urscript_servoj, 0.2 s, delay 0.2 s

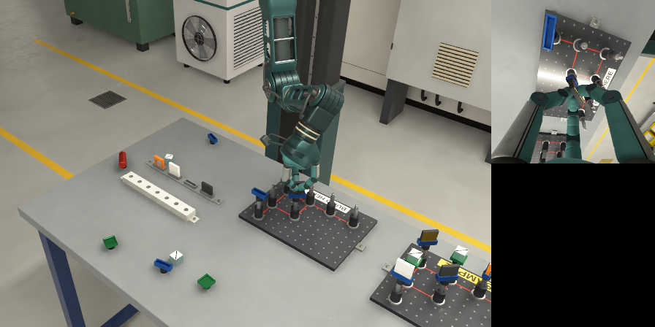R joints -60 8 108 -35 -104 -121, 293 260 979, -10 -5 -99, -97 23 9, 6, tips 0 -8 153, 14 8 153, -8 4 152. Torso joints 832. Base. Camera 1156 784 1768, -63 -51 -59, -64 77 2
servoj([-1.0396, 0.1372, 1.8815, -0.6191, -1.8210, -2.1160])
rq_move(245)
set_thumb([0.000, -0.008, 0.153])
set_index([0.014, 0.008, 0.153])
set_middle([-0.008, 0.004, 0.152])
set_torso([0.832])
set_base([0.000, 0.000, 0.0000])

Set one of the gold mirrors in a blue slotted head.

servoj([-1.0398, 0.1317, 1.8609, -0.6158, -1.7988, -2.0993])
rq_move(255)
set_thumb([0.000, -0.005, 0.151])
set_index([0.009, 0.005, 0.150])
set_middle([-0.005, 0.003, 0.150])
set_base([0.000, 0.000, -0.0001])
